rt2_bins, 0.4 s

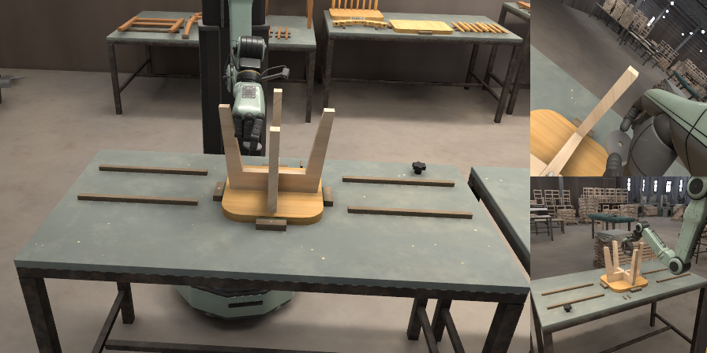R 593 -22 187, 9 -3 -100, 98 -17 9, 26, tips 22 25 129, 22 86 131, 8 54 76, -13 51 68. Base. Camera 1761 -193 753, -86 15 -49, 16 99 2

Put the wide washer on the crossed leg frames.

0 102 172 91 153 136 140 231 128 128 128 128 128 128 128 128 128 128 128 128 128 128 128
